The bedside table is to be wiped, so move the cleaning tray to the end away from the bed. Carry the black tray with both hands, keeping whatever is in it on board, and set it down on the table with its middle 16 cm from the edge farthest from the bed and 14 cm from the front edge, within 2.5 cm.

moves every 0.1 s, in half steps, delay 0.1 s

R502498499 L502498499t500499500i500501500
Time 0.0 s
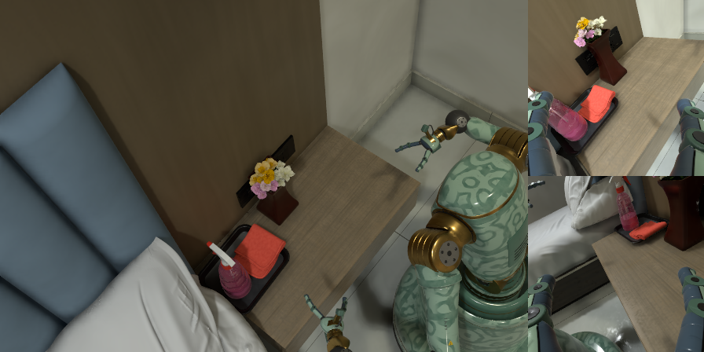C560 R558881479417522449455528585083t500451596i500549597e650891480 L496866376484530594591541502083t500550596i500451597e562876335

R492506497504498499500 L496508506494500502500t500490500i500512500
R478516489507494497500 L486522514488500507500t500488500i500512500
R464528485511490496500 L477538524478498511500t500489500i500511500
R451538481517486493500 L470550532471498514500t500492500i500510500
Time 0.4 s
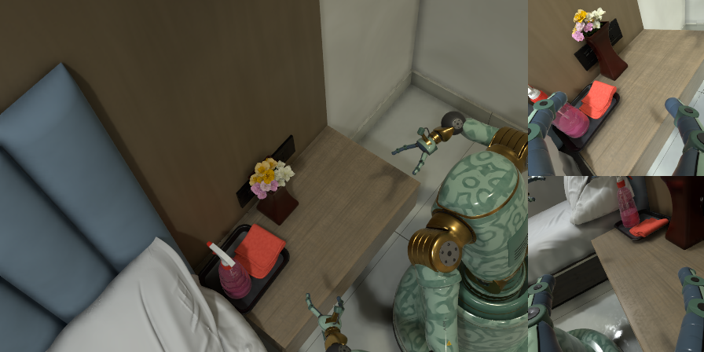C560 R555884477419525447453526584083t500450596i500549597e648891482 L494869378483535592590544500067t500539597i500462597e561876336

R445544477519486493500 L467556535467498515500t500494500i500511500
R445544475520486490500 L465556536467498515500t500495500i500511500
R445544475520484490500 L465556536467498515500t500495500i500511500
R445544475519484493500 L466558538467498515500t500494500i500512500
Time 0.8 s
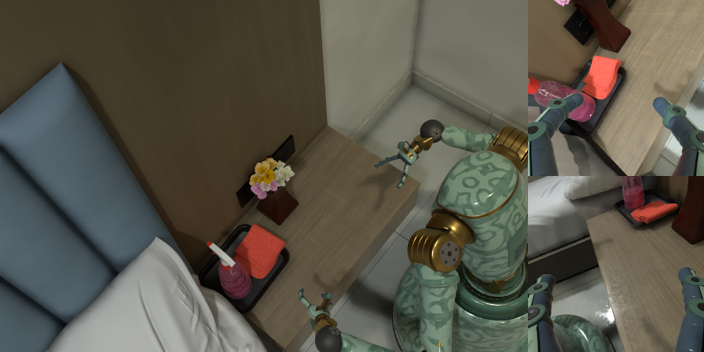C560 R543893473427538443446518582083t500450596i500549597e636895486 L486882385477553582585552490047t500532597i500474597e556876335

R445544475519484493500 L467558537467496515500t500493500i500510500
R445544475519486493500 L467558535466496516500t500492500
R443544478519486493500 L465558536466498516500t500488500
R443542478518484491500 L466556538467498515500t500495499i500510497
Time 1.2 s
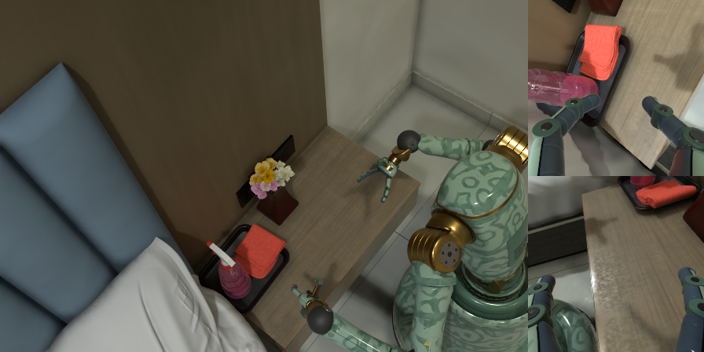C560 R531904467436549441437511577083t500450596i500549597e621897487 L479895393468568566579558478028t500523597i500484597e549875336

R445542475520484490500 L466556538467498515500t500486495i500521490
R445544475520486492500 L466558538467496515500t500497500i500499500
R445544475519486493500 L466558538467496515500
R445542477519484493500 L467558535466498516500
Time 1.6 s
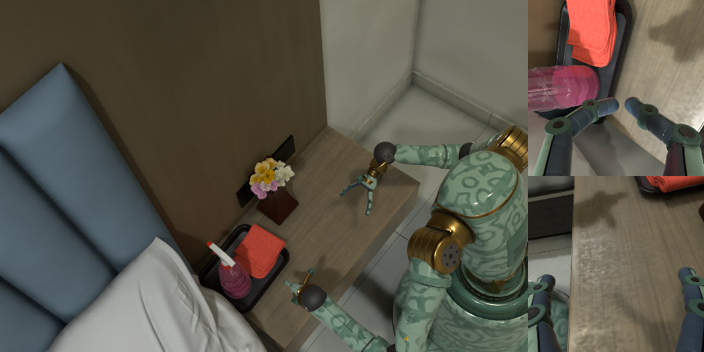C560 R518914462447562442429505571083t500450596i500549597e606897487 L471908401459578547573559465008t500513595i500494594e538874338

R448540478519486493500 L468556532467498515500
R451538479517488493500 L472550531471498514500
R460530482513490495500 L476540527476498510500
R471522488509492496500 L483528522481500507500
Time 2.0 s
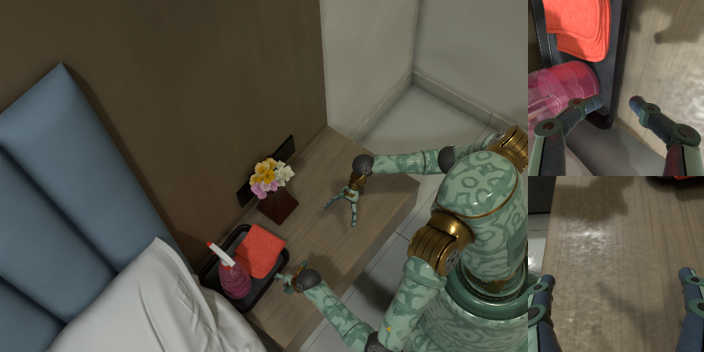C560 R507923458456572446423501563083t500450596i500549597e591895483 L464920408450582529567557453018t500515597i500486597e528878347

R484512492506494498500 L491516515490500506500
R494502496504498499500 L498506505
hold
R503498501
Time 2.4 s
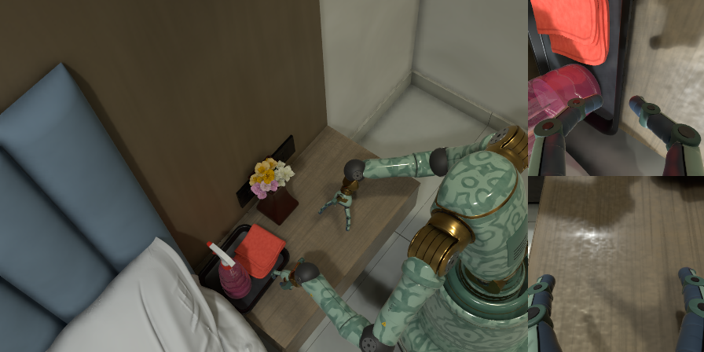C560 R504925456459575447421500561083t500450596i500549597e585893481 L461923410447582523565556450018t500515597i500486597e526882353

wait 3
L504496499
R504496500
hold
R502498499 L502498499
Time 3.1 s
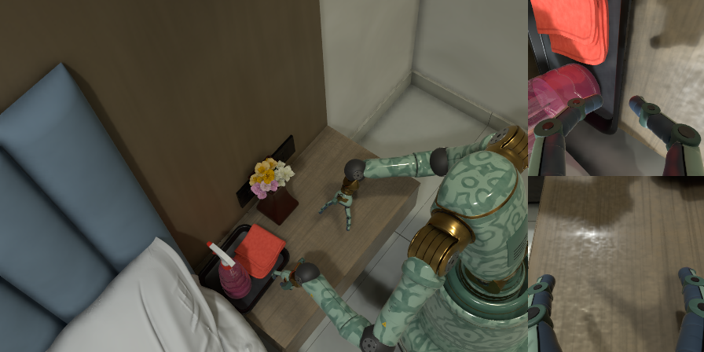C560 R504925456459575447421500561083t500450596i500549597e585893481 L462923410447582523565556450018t500515597i500486597e526882352

hold
L500500500
L495512509
L487526516
L483530516
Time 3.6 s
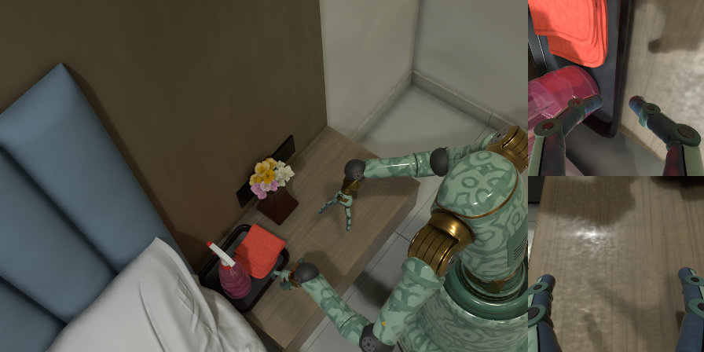C560 R504925456459575447421500561083t500450596i500549597e585893481 L461926411448582523566556450018t500515597i500486597e526882353

L484530513
L489530511
L493528509
L494522507
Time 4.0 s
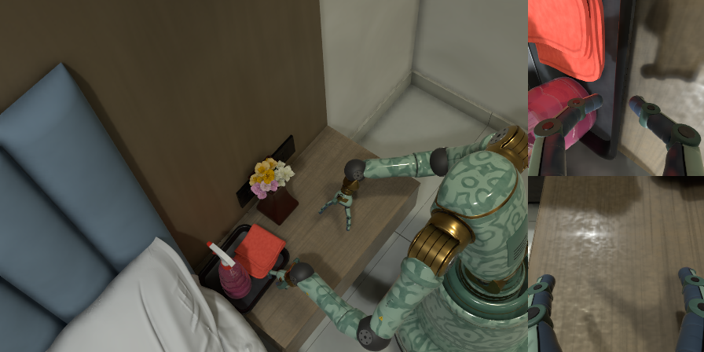C560 R504925456459575447421500561083t500450596i500549597e585893481 L458933414448582523566556450018t500515597i500486597e525886359

L493516505
L495510504
L497504503
hold
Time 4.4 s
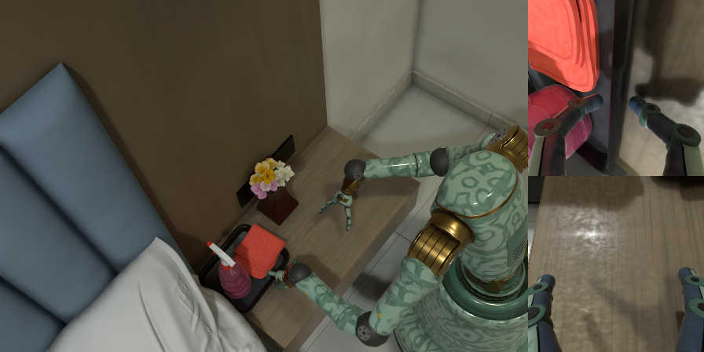C560 R504925456459575447421500561083t500450596i500549597e585893481 L456936415447582523565556450018t500515597i500486597e524888362

hold
L502498499t500498500i500501500
L500500500t500494500i500505500
L498500501
L499498503t500494500i500505500
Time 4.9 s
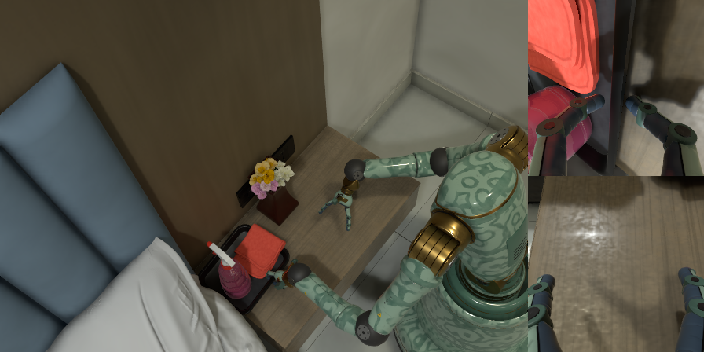C560 R504925456459575447421500561083t500450596i500549597e585893481 L456937415447582523566556450012t500511597i500488597e524888363

L499498503t500494500i500505500
Lt500494500i500505500
L499498503t500500499i500505500
Lt500493497i500507497
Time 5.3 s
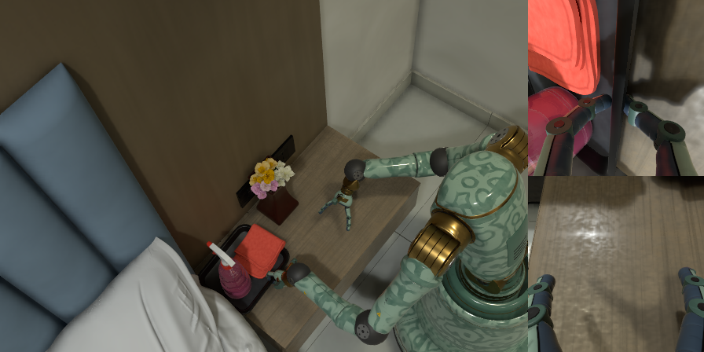C560 R504925456459575447421500561083t500450596i500549597e585893481 L455937415448582523566556450004t500507598i500492597e524888364

Lt500482489i500522486
Lt500473481i500531473
L504496499t500473478i500533468
L509496494t500474479i500533468
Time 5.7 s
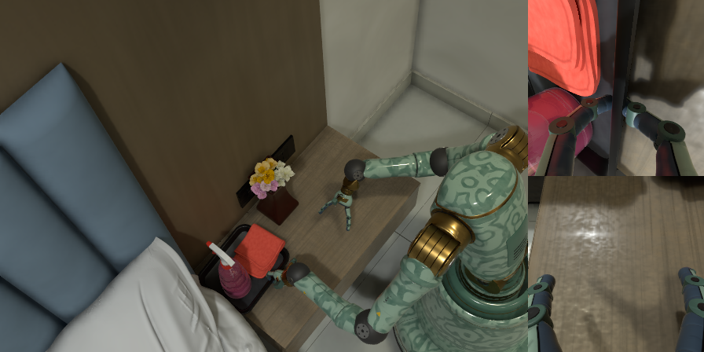C560 R504925456459575447421500561083t500450596i500549597e585893481 L455937416447582523565556450000t500504596i500495596e524888364

L515496490t500475480
L527496482i500533467
L537496479
L545496478
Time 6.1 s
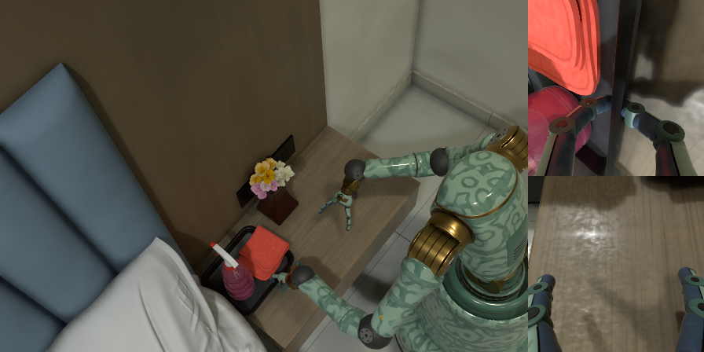C560 R504925456459575447421500561083t500450596i500549597e585893481 L459937413447582523565557450000t500504596i500495596e526888361

L551496477
L555498480497502499500
L554498485497504499500
L557496492500506500500
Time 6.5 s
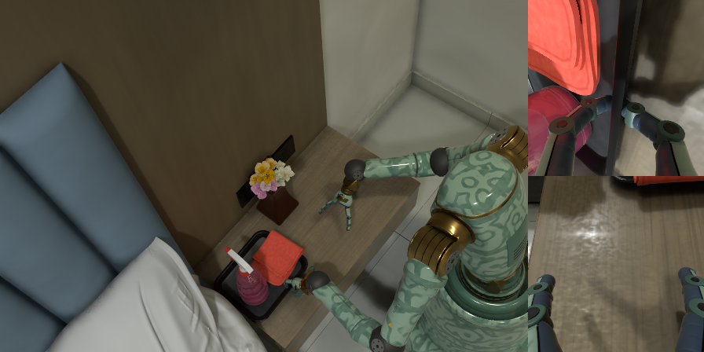C560 R504925456459575447421500561083t500450596i500549597e585893481 L469937408448582523565556449000t500504596i500495596e532887353

L558496498500506500500
L558498505500506500500
L556498510500508500500
L555496514499508498500
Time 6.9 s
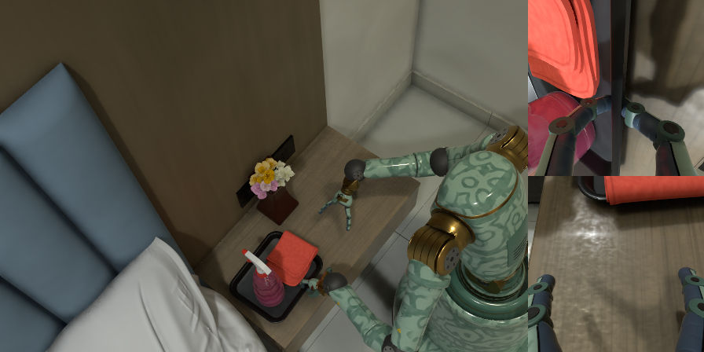C560 R504925456459575447421500561083t500450596i500549597e585893481 L481937408448582526562557446000t500504596i500495596e539886348

L553496520499508498500
L548498522
L541498522
L532498520
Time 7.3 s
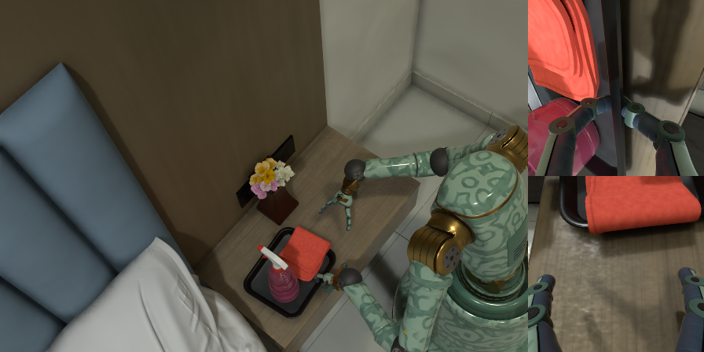C560 R504925456459575447421500561083t500450596i500549597e585893481 L492937412450582528560556443000t500504596i500495596e545887347

L520498513
L511496506
L505496502
hold
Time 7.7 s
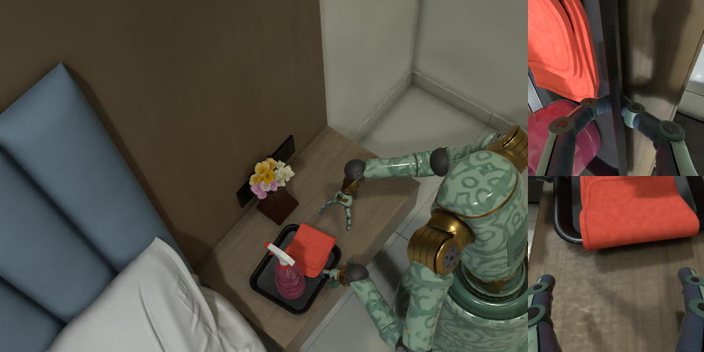C560 R504925456459575447421500561083t500450596i500549597e585893481 L495937415450582528560556443000t500504596i500495596e548889349

hold
Lt500480487i500528477
L504496499t500493496i500512494
L506496498502500499500t500501500i500499500
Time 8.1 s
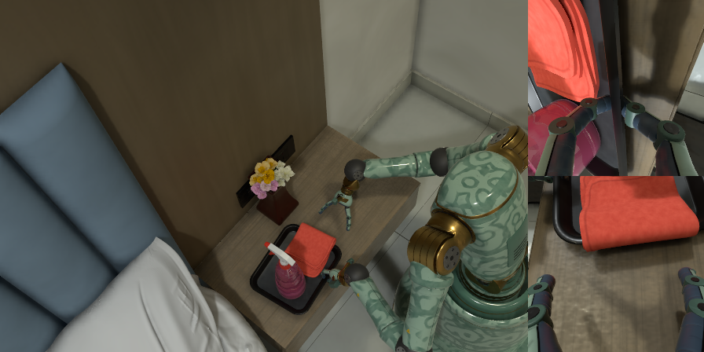C560 R504925456459575447421500561083t500450596i500549597e585893481 L495937415450582528560556443000t500504596i500494596e548889349

L505494496504498499500t500503500i500497500
L507490495505494496500t500504500i500495500
L509486496506492493500t500507499i500492500
L512476493513488490500t500506499i500494500
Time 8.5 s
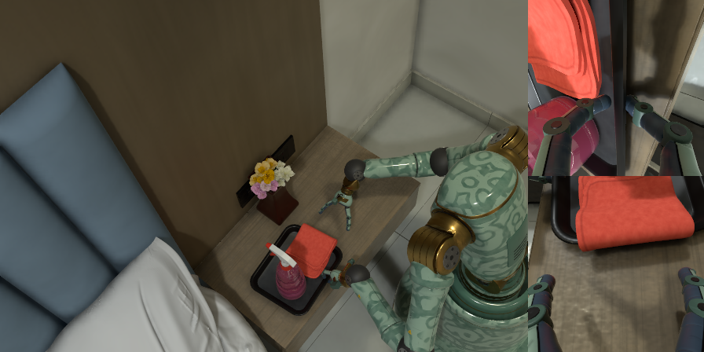C560 R504925456459575447421500561083t500450596i500549597e585893481 L496936414451582529563556447010t500511597i500491596e549889348

L511468489520482485500t500505499
L504470479523476482500t500502500
L494476470523474482500t500499500
L488480466526476483500e503474475
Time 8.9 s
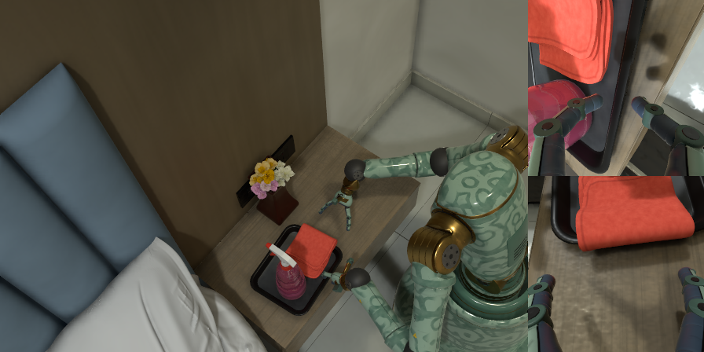C560 R504925456459575447421500561083t500450596i500549597e585893481 L498930411456583534576555465020t500516596i500486596e551886345

L485482463526476483500
L482486462525474481500
L481488463525474481500
L477488464525476481500
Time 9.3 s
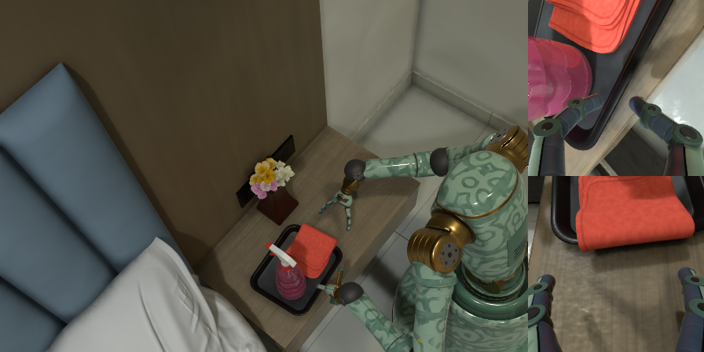C560 R504925456459575447421500561083t500450596i500549597e585893481 L494927403460582542587548490018t500515596i500486596e553881339

L475490465525476481500
L471492466526474483500
L470492469524474484500
L471494471523476482500
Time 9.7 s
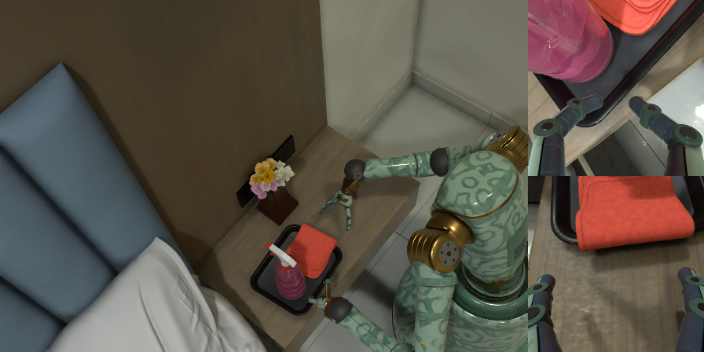C560 R504925456459575447421500561083t500450596i500549597e585893481 L488926396463578550593535514018t500515596i500486596e552877336

L470494473525476481500
L466496475525474481500
L465498477525474481500
L465498482526476483500
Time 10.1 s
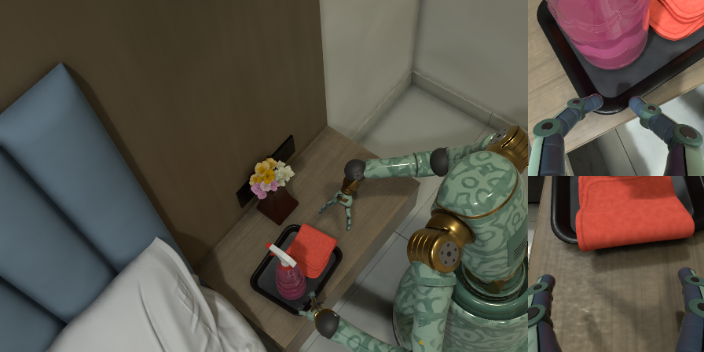C560 R504925456459575447421500561083t500450596i500549597e585893481 L481925390464574556592517536018t500515596i500486596e550876336

L464498486526476483500
L462500492525476481500
L462500496525474481500
L461502500525474481500
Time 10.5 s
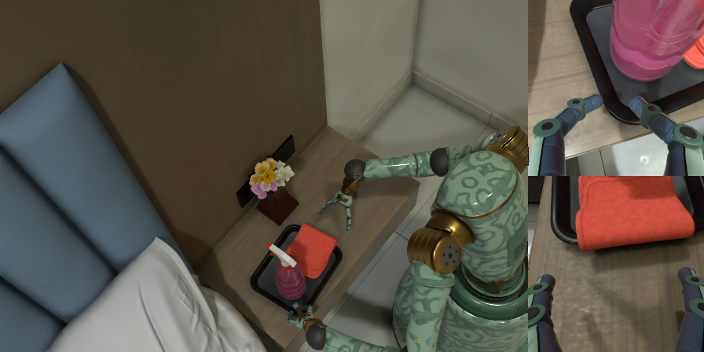C560 R504925456459575447421500561083t500450596i500549597e585893481 L473925388463568563584496554018t500515596i500486596e547879339

L463502504523476482500
L463502511523476482500
L462502518526474483500
L463504526526474483500
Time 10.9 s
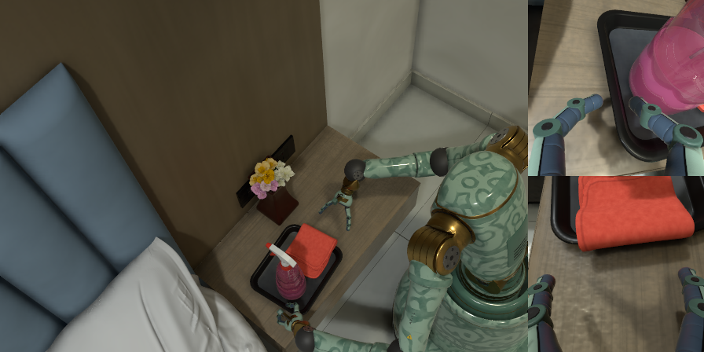C560 R504925456459575447421500561083t500450596i500549597e585893481 L464926390459562567571475566018t500515596i500486596e542883344

L466504529523478482500
L480502519514486488500
hold
hold
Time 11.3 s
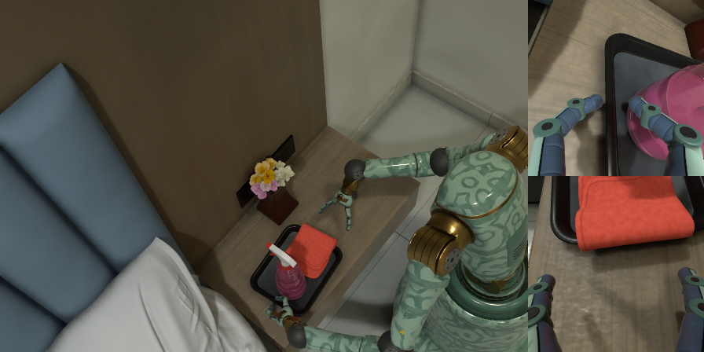C560 R504925456459575447421500561083t500450596i500549597e585893481 L458927394456557570558459570018t500515596i500486596e537886350

hold
R487522494498496501500 L504506500506494498500
R471546488496494501500 L508514503510488494500
R469554482495494504500 L508518503513486490500
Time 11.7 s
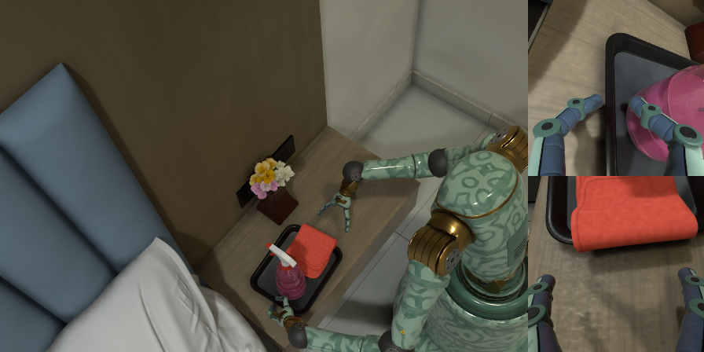C560 R502928455460574446420500560083t500450596i500549597e584893481 L459928394455555570556456571018t500515596i500486596e537887350

R477548479497494503500 L506518504511488491500
R482534477499496503500 L507522506507494495500
R483518474 L507526508504498499500
R487508477 L508522510
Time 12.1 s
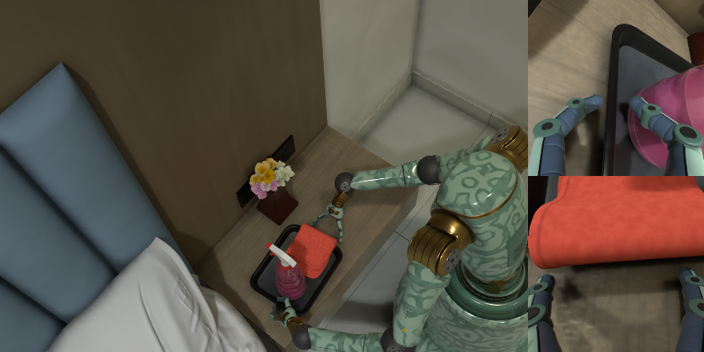C560 R497938451461572443418500557083t500450596i500549597e576890474 L460933395453553571548448571018t500515596i500486596e539890353

R491502482 L508518510
R493498488 L507510506
R496496491 L504504505
hold
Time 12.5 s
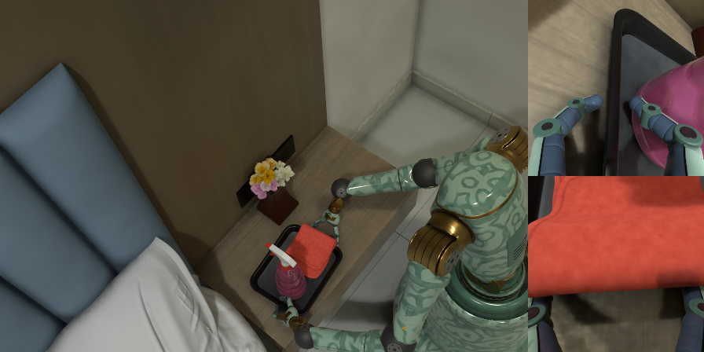C560 R494939447461572443418500557083t500450596i500549597e572888470 L461937397453553571548448571018t500515596i500486596e539892356

hold
L502498499
hold
Lt500496500i500504500
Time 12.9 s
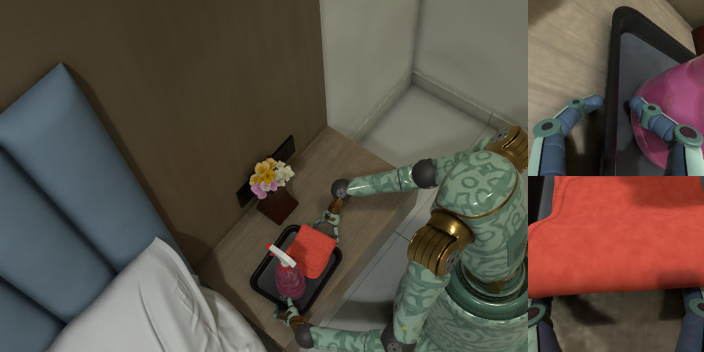C560 R494939447461572443418500557083t500450596i500549597e572888470 L461937397453553571548448571018t500515596i500486596e540892356

L503498501
L503498503t500496500i500504500
R501498497 L503498503t500496500i500504500
L503500503t500496500i500504500
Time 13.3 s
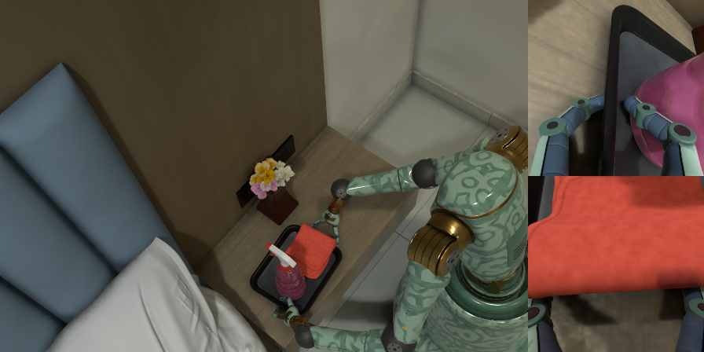C560 R494939447461572443418500557083t500450596i500549597e572888470 L461937398453553571548448571010t500510596i500490596e540892356

R499496498 L503500503t500496500i500504500
R499496498 Lt500496500i500504500
Lt500496500i500499500
R501498497 Lt500496501
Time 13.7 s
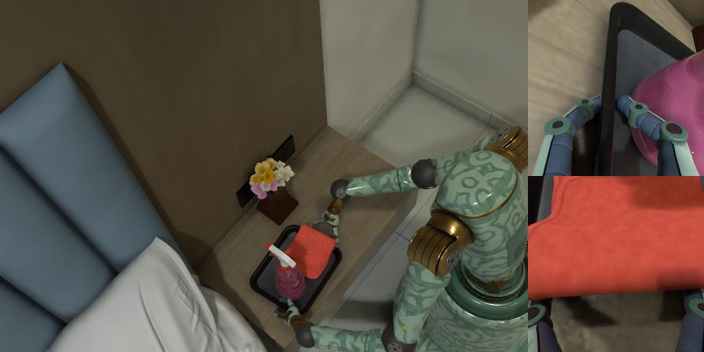C560 R494939447461572443418500557083t500450596i500549597e571888470 L461937398453553571548448571003t500505596i500491597e540892356

Lt500496497i500511495
R501496497 Lt500486490i500527484
R501492497 L503494501t500479482i500535470
R502488499 L503488501t500478482i500535467
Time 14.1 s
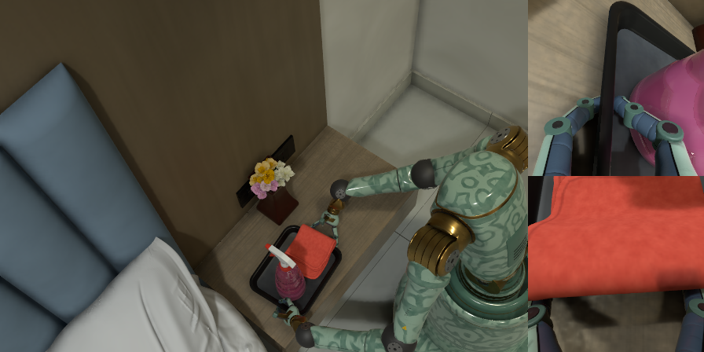C560 R494939447461572443418500557083t500450596i500549597e571888470 L461938398453553571548448571000t500502595i500492596e540892356

R504482499 L503480501t500480483
R504480499 L501478502
R502484499 L503484501t500481484
Rt500501500 L503490501
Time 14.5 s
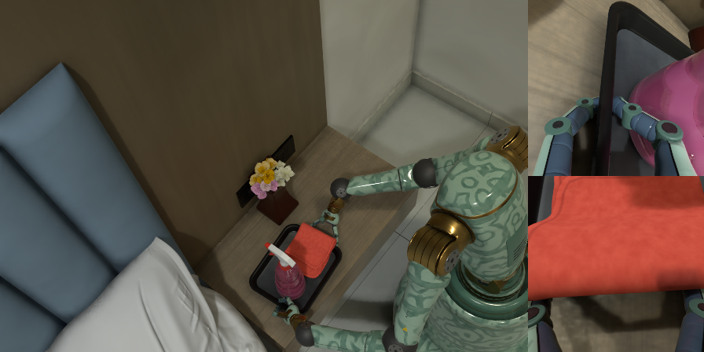C560 R494936447461572443418500557083t500450596i500549597e572889471 L461935398453553571548448571000t500501594i500492596e540892355

Ri500501500
hold
R503494501 L503492501
R510482509 L509480511
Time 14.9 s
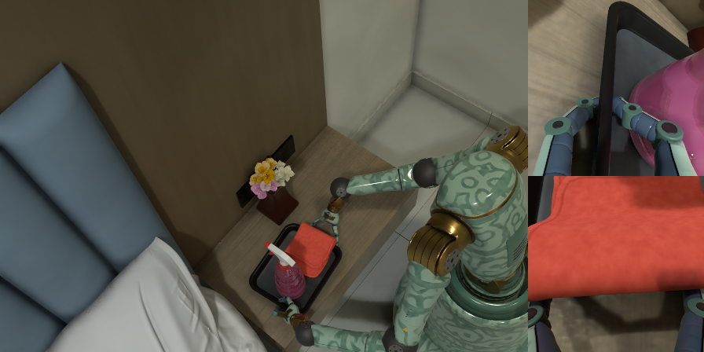C560 R494935447461572443418500557083t500451596i500550597e572889471 L462934398453553571548448571000t500501594i500492596e540891354

R522468521i500499500 L519466525
R539460538500502500500 L534458542500502500500
R551460553498504501500t500500501 L547458557500504500500
R560470564498504501500 L554468569500504500500
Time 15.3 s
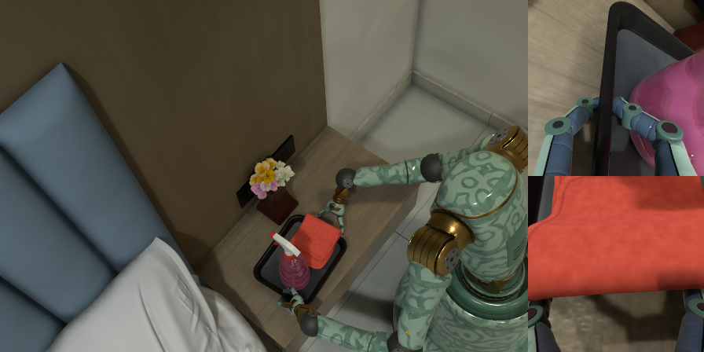C560 R500929453460572443418500558083t500451596i500549597e578891476 L466928405454553571549448570000t500501594i500492596e543889351

R565482571500504500500 L559480577500504500500t500481485i500535466
R569492574500504500500 L561490581501506502500
R567496576500504500500 L561494581
R566498577500504500500t500501500 L559496582500504500500
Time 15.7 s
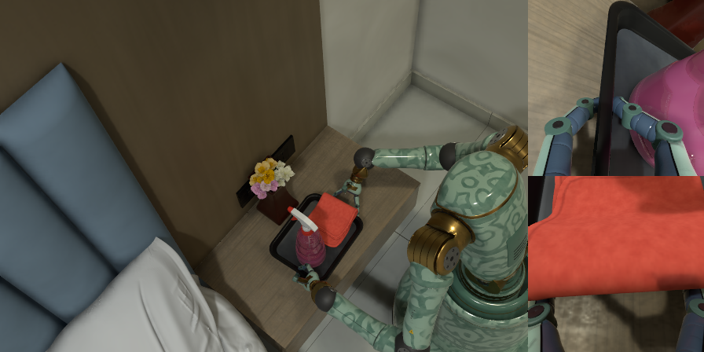C560 R513926468458572444420500560083t500450597i500549597e593894486 L479925421456553572551449569000t500501594i500492596e547891351

R566498577500504500500 L558496584500506500500
R566498577500504500500 L558496584
R564498578500504500500 L557498583500504500500
R564502578500504500500 L558502584502506499500
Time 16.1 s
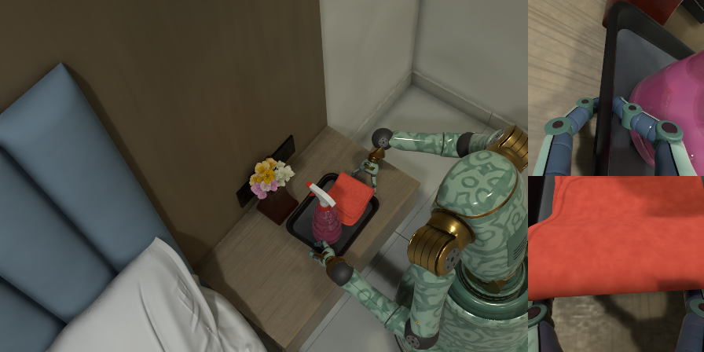C560 R527926484457572446422500562083t500451597i500550597e606894493 L491925438458553573553449568000t500501594i500492596e555899362

R562510579500504500500e546482529 L555508583
R557520572500504500500e537484522 L550518577500504500500e517516552
R549528562500504500500t500500499 L544528566500504500500e498508533
R536534546500504500500 L533534549500504500500e490504519
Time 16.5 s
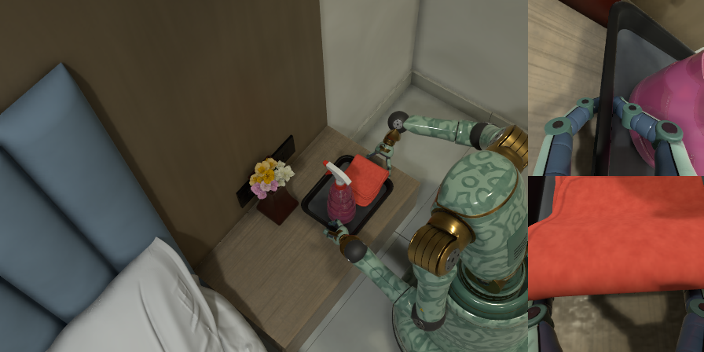C560 R539929500455572447424500565083t500451597i500550597e616890498 L502928455460553575555449566000t500501594i500492596e561904375

R523536530i500499500 L522534532t500482486i500535465e488502513
R512532513 L512530514e490500506
R503524503 L503524503e493500503
R500518500 L501516497
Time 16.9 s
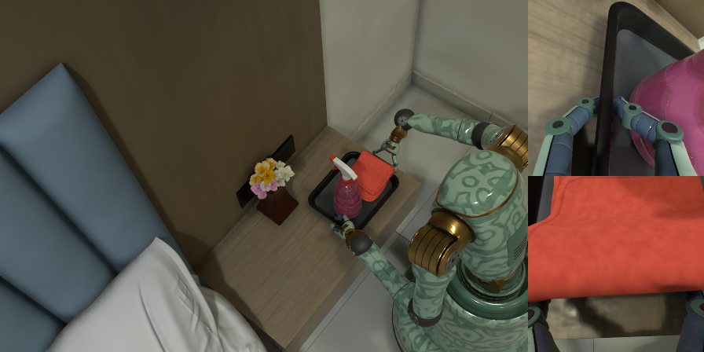C560 R544936505454572447425500566083t500451596i500549597e617890498 L506935461461553575556449565000t500501594i500492596e559904378

R500512500t500500501 L501510497
R499506498 L502504499
L500500500
hold
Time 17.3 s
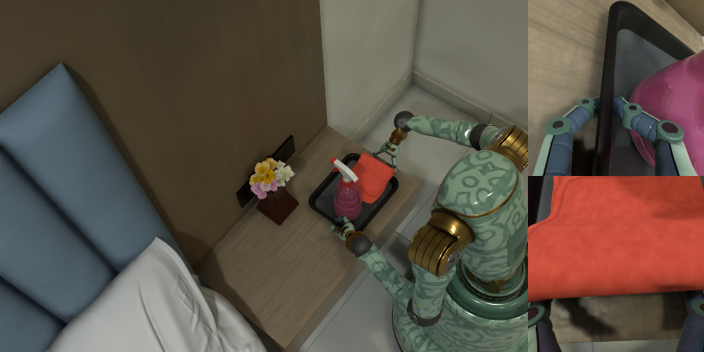C560 R543939505454572447425500566083t500450596i500549597e616891498 L506938461461553575556449565000t500501594i500492596e559904378

Ri500501500
Lt500485490i500530476
R502496499 L501496497t500495497i500512494
R503496501 L499496496t500501500i500499500
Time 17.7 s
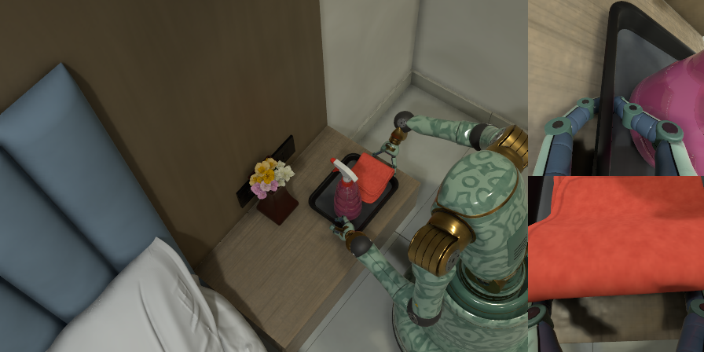C560 R543939505454572447424500566083t500450596i500550596e616891498 L506938461461553575556449565000t500501594i500492596e559904378

R503496503i500500501 L498496494t500503500i500497500
R506496504 L498494494t500505500i500496500
R511496511i500499500 L498494494t500510501i500494500
R515496516 L495492493t500509501i500496500
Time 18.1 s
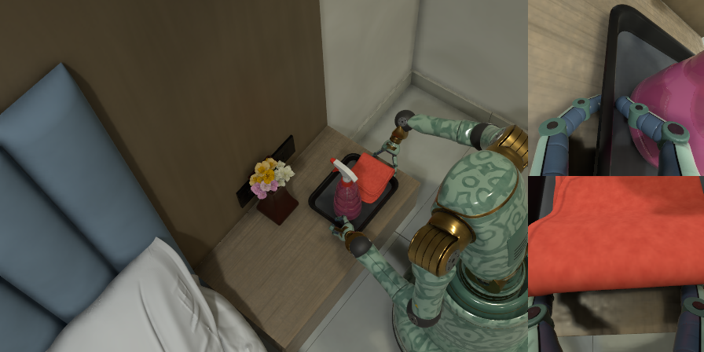C560 R544938506454572447424500566083t500451597i500550597e616891498 L505937460461553575556448565007t500506595i500488596e559904377

R522488523 L494484491t500506501i500498500
R527476530 L491472489t500503501
R527452530 L485454480
R526430528 L478436472
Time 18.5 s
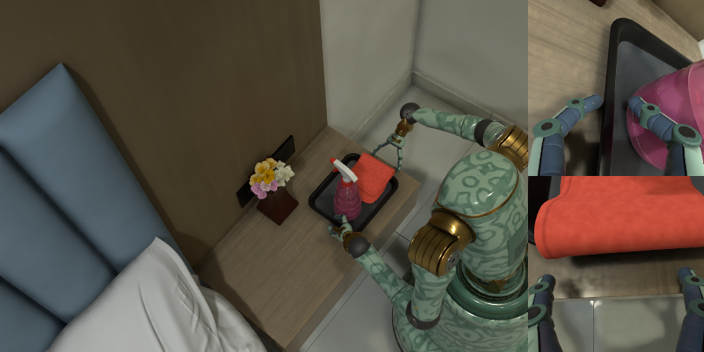C560 R549935512454572448425500566083t500451597i500549597e619889500 L503933458461553575556448565018t500514596i500485596e558904376

R522418523 L475426469
R518420517 L475424471e468490474
R512434513 L479436476
R507450508 L486452482
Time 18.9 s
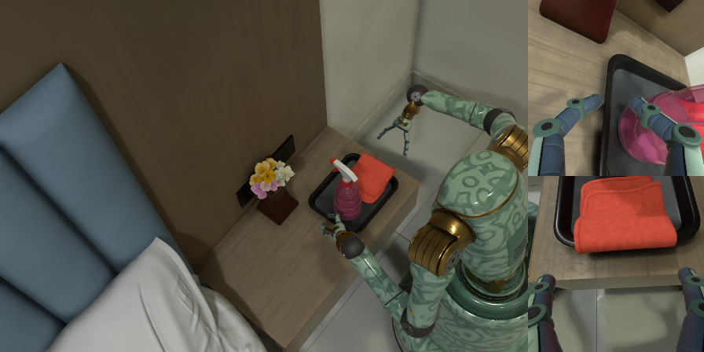C560 R553919517454572448425500566083t500451597i500549597e625883504 L498918452461553575556449565019t500515596i500485596e553902370

R503472503 L494474490
R502490499 L499490496
hold
hold
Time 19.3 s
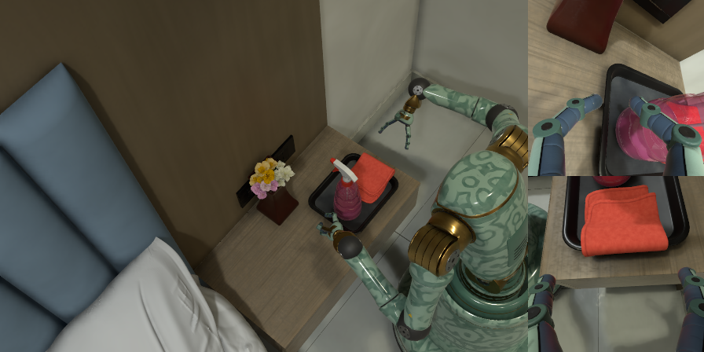C560 R554914517454572447425500566083t500451597i500549597e627881506 L497913451461553575556448565019t500515596i500485596e551901368

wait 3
R499498498 L497500499
hold
hold
L502498499
hold
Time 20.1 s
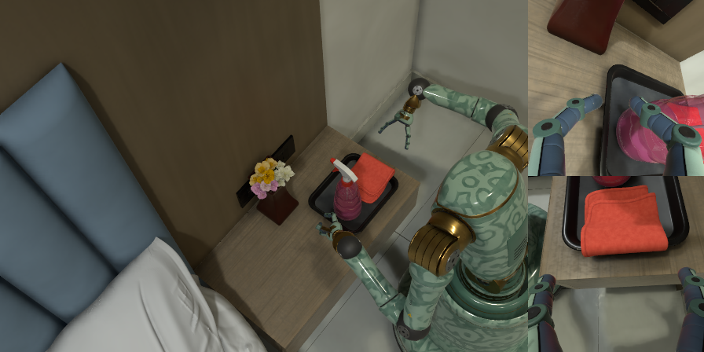C560 R554914517454572447425500566083t500451597i500549597e627881506 L496913451461553575556449565019t500515596i500485596e550901368

hold
hold
hold
hold
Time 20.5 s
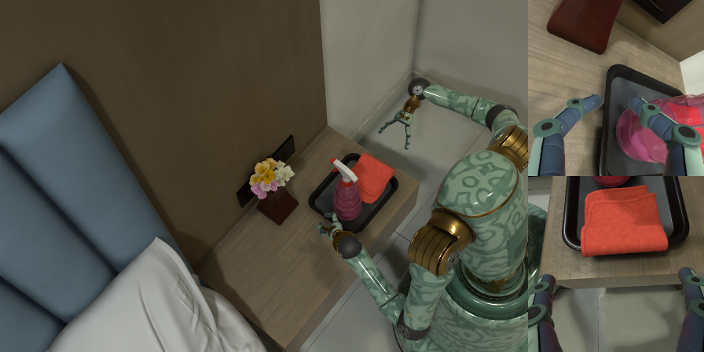C560 R554914517454572447425500566083t500451597i500549597e627881506 L497913451461553575556448565019t500515596i500485596e551901368

hold
